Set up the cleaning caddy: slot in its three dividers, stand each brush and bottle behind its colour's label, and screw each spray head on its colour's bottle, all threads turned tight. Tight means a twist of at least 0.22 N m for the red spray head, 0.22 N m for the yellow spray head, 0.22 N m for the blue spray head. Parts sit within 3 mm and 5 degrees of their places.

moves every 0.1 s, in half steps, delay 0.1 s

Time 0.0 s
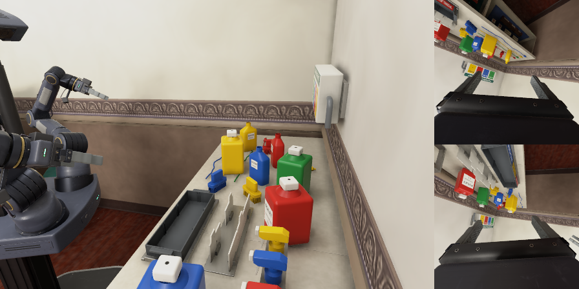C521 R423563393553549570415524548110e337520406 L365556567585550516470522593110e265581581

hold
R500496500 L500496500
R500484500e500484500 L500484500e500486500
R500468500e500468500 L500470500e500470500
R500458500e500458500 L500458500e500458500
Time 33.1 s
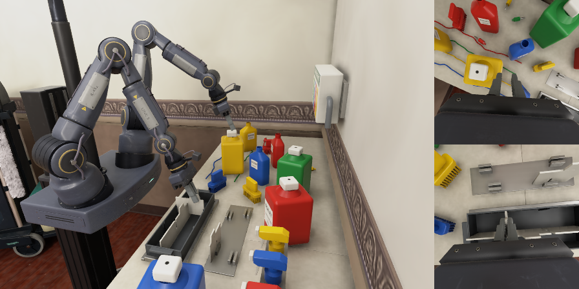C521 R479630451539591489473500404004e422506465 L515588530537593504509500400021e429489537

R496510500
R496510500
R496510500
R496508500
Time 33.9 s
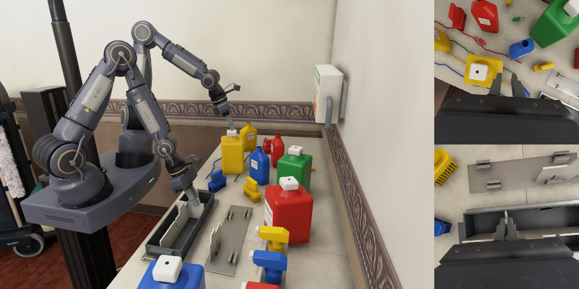C521 R479633451539591489473500404004e426508465 L515588530537593504509500400021e430489537

hold
hold
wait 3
R496500500500500500517
hold
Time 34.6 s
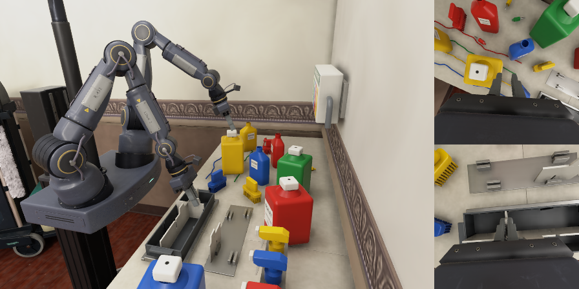C521 R479633451539592489473500404004e425508465 L515588530537593504509500400021e429489537

hold
hold
hold
R497498499
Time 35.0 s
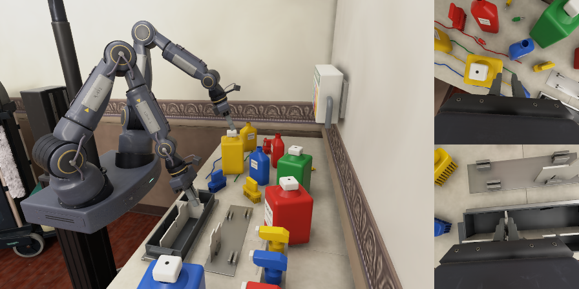C521 R479633451539592489473500404013e425508465 L515588530537593504509500400021e429489537

hold
hold
L497500492
L495502481500502500500
L492508460500508500500
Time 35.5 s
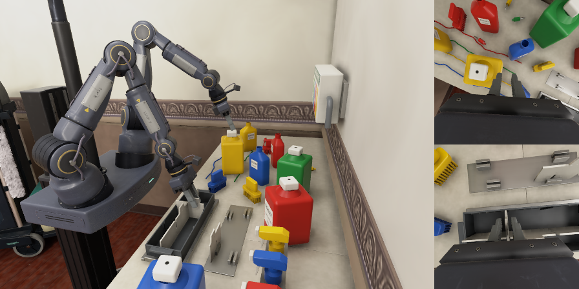C521 R479633451539592489473500404021e425508465 L515589529537593504509500400021e430489536

L489516436500514500500
R497492499 L487522413499518498500
R497480499 L485526395499526498500
R497460497 L482530387499534498517
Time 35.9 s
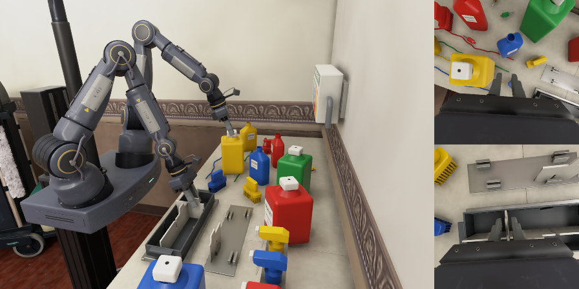C521 R479633451539592489473500404021e425508465 L514592517538593500500500400021e432489531

R498438494 L481530392499540498500
R496418478500502500500 L481530392500546500500
R492410450500506500500 L481528396500550500500
R490412421500508500500 L484528399499554498500
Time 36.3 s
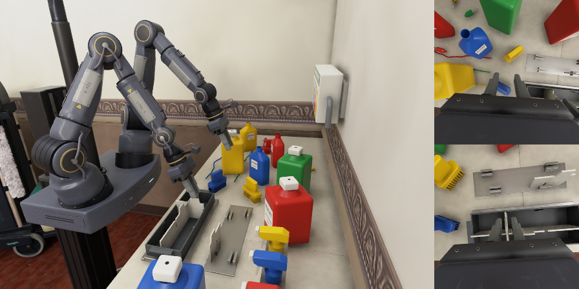C521 R479621449539592489472500404021e414501462 L510599493537592490472501404038e438490522

R487420402500510500500 L484528404497558499500
R485432390499514503500 L482526406497560499500
R486444386499516503500 L485524412497560499500
R486452381498518501500 L483524413497560499500
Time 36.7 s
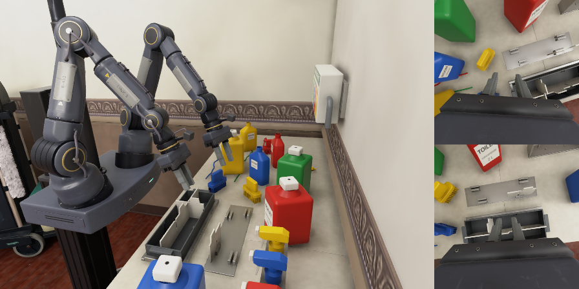C521 R476603429537592487465501406021e403491448 L507605472530592475435501424038e448493519

R484458376498520501500 L482524411496560500500
R485464378499522503500 L483522413496558500500
R485468378499520503500 L483522413497558499500
R483470372498518501500 L480524405497556499500
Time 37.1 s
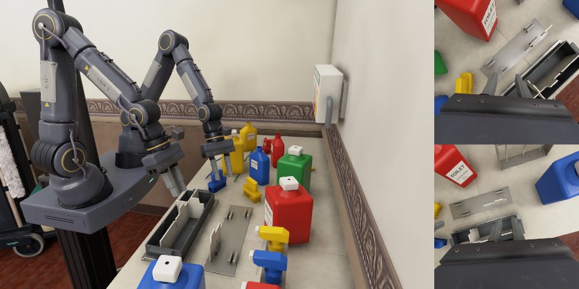C521 R474594404534593482452501412021e399488435 L504611453516591463408500460038e461501518

R483472374500514500500 L480524405497550499500
R485474378500512500500e507500444 L478522399498548501500
R486480394498508501500 L479522397498542501500
R488490417498504501500 L480522394498536501500
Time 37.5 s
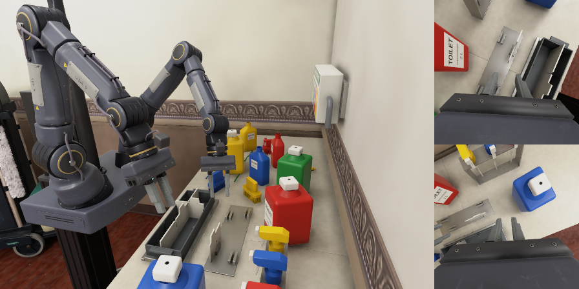C521 R470588377531593480443501418021e399487422 L500616432501591459400500499038e474512510

R492502450 L481522396497530499500
R495508474497502499500 L483522408497522499500
L487520435498514501500
L491516459500508500500
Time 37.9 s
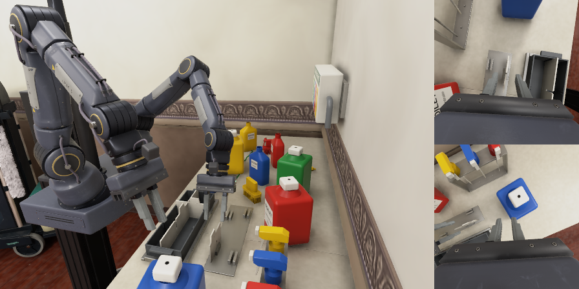C521 R469588363530593478441500419021e400488415 L496622409491591459402500522038e479524495

R500498504500500500500 L495512481499504498500
L498508494499502498500
L500502500
hold
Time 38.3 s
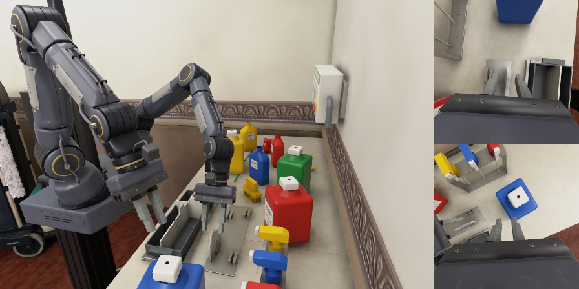C521 R469589363530593478441500419021e401488415 L495625403489591459403500526038e480529490

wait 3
R498498505
hold
L497498503
hold
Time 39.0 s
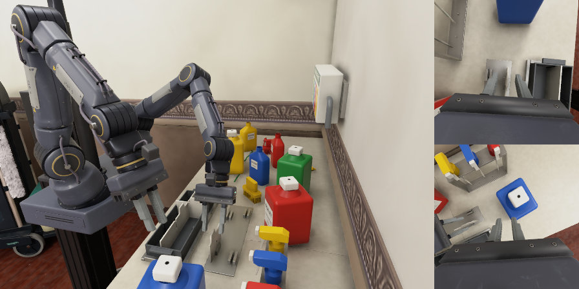C521 R469589364530593478441500419021e401488416 L495625403489591459403500526038e480529490

L499498503
hold
L497506503
L496514506498502501500
L496526506
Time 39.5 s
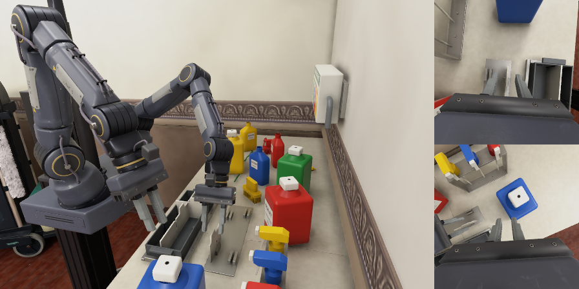C521 R469589364530593478441500419021e401488416 L495625403489591459403500526038e480529490

L495534504
R499498503 L497530503
L499522503500500500462
L499512503
